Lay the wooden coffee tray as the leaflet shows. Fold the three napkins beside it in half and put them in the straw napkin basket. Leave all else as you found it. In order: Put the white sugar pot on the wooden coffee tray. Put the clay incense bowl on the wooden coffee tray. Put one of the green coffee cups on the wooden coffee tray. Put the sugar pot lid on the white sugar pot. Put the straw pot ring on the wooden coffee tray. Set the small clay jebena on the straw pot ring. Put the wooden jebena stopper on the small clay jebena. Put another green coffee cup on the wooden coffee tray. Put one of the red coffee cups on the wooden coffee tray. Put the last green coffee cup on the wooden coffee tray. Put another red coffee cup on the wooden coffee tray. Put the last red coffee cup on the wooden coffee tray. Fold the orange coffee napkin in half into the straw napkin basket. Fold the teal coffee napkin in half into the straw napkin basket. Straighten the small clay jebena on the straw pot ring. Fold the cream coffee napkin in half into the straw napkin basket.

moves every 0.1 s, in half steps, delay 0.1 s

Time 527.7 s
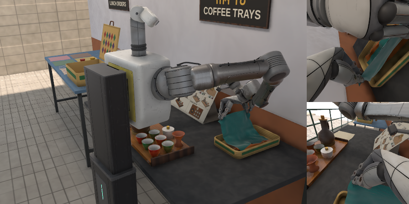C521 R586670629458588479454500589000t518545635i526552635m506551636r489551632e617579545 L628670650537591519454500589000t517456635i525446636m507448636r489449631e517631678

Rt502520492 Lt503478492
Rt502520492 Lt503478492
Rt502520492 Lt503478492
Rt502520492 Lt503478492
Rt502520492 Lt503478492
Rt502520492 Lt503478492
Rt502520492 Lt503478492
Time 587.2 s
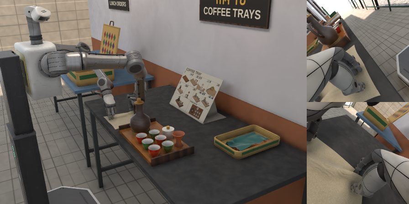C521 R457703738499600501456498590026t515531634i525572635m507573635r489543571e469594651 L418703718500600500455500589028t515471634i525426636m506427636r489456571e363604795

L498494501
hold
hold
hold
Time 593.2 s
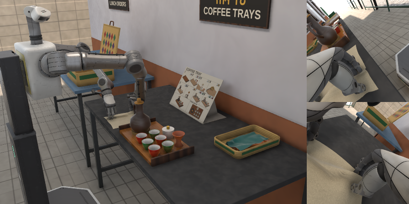C521 R457703738499600501456499590026t515530634i525572635m507572635r489543571e469594651 L418703719500600500456500590031t514475635i525428635m506427635r489456571e363605795

hold
Rt501508501i500491500m500489500
hold
Rt501508500i500491500
Rt502513498i500496500
Rt503517496
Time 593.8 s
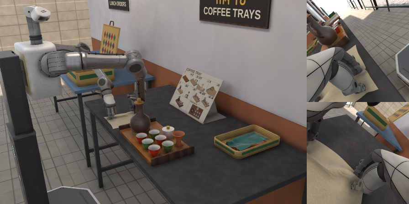C521 R457703738500600501456499590013t516534635i525563636m507562635r489543571e469594651 L418703719500600500456500590031t514475635i525428635m506427635r489456571e363605795

Rt504520495
Rt502511497
Rt500498500
Rt499495501
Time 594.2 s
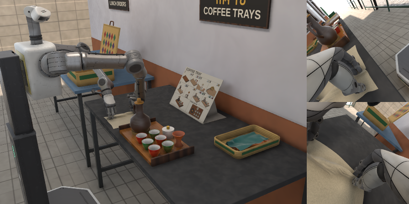C521 R457703738499600501456499590000t518545633i525561635m507562635r489543571e469594652 L418703719500600500456500590031t514475635i525428635m506427635r489456571e363605795

Rt499494501
hold
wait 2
Lt501493499i500509500m500511500
Lt504478497
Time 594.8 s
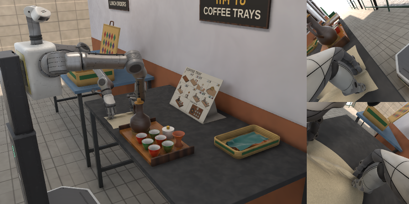C521 R457703738499600501456499590004t517541634i525560635m507561635r489543571e469594652 L418703719500600500456500590031t514474635i525428635m506427635r489456571e363605795

Lt504477497i500509500
hold
Lt503485497
hold
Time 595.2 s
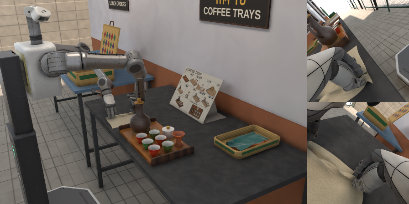C521 R457703738499600501456499590004t517540634i525560635m507561635r489543571e469594651 L418703719500600500456500590004t517458634i525437635m506437636r489456571e363605795

hold
Lt501493498
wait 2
Rt500502500i501497500m500497500 Lt500502500i501503500m501504499
Rt500503500i501496500m500495500 Li501505500m501506499
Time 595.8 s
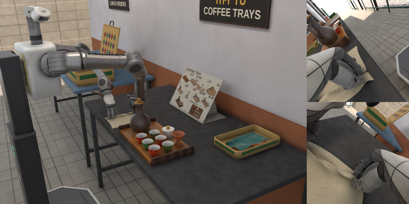C521 R457703738499600501456499590004t517540634i525560635m507561635r489543571e469594651 L418703718501600499456501590003t517457634i525438635m506437636r489456571e362606796

Ri501495500 L497504497m500506500
Rt501504500m500495500 L497504499i500504500m500506500
Ri500500499m500494499 Li500500499m500507499
Rt501506500i499500499m500494499 Lt501493498i499504498m500505497r500500499
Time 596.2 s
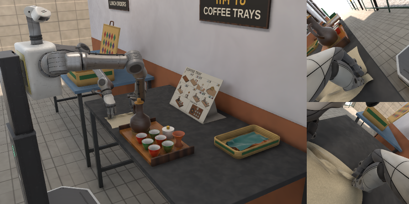C521 R457703738499600501456498590000t517541635i526558636m507557636r489543571e469594651 L418703718501600499456501590003t517460634i526442636m507441637r489456571e363606795

Rt501506498i499495499m500496498 Lt502484495i498508497m499508495r500500497
Rt501513495i498490497m499493496r500501498 Lt502479492i497511496m498510494
Rt502521492i497485496m499489494r500500497 Lt502480492r500500497
Rt503523491i496486495m499488494r500500497 Lt502480492r500500497
